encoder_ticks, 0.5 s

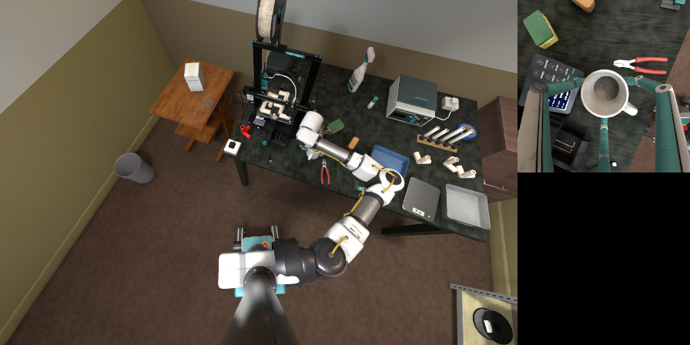R joints 81 55 -80 111 67 -105 -93, 591 -362 866, 7 -34 -94, -82 51 -24, 72, tips 0 -40 198, 37 23 200, -37 23 199. Torso joints 287. Base. Camera 111 -12 1786, 36 -2 -93, -6 -100 0
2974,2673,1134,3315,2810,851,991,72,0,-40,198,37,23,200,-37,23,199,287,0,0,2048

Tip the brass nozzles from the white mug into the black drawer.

2983,2656,1182,3270,2882,863,1038,57,0,-5,189,-10,-8,182,11,-6,181,287,0,0,2048
